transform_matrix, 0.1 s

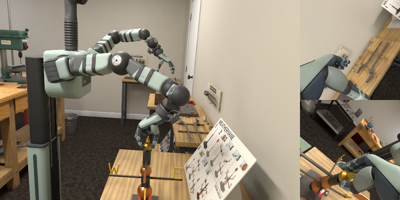R 473 -450 248, 1 0 -100, -99 16 -1, 22, tips 12 20 104, 19 54 105, 5 55 105, -8 36 47. L 541 333 414, -1 0 -100, -98 17 1, 81, tips 13 10 103, 18 -89 104, 3 -89 105, -11 -90 102. Base. Camera 497 -1206 582, -3 97 -23, 100 4 5
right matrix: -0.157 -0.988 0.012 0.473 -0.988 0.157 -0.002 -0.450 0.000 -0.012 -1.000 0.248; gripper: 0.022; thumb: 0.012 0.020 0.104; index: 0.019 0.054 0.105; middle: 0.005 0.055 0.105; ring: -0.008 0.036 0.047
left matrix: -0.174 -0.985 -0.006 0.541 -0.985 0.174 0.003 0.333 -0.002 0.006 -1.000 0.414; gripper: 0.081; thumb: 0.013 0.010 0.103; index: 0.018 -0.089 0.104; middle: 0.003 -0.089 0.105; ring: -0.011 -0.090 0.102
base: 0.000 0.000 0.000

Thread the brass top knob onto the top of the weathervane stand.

right matrix: -0.292 -0.956 0.007 0.473 -0.956 0.292 0.008 -0.450 -0.009 -0.004 -1.000 0.250; gripper: 0.007; thumb: 0.015 0.040 0.098; index: 0.018 0.042 0.101; middle: 0.005 0.046 0.102
left matrix: -0.174 -0.985 -0.006 0.541 -0.985 0.174 0.002 0.332 -0.001 0.007 -1.000 0.414
base: 0.000 0.000 0.001
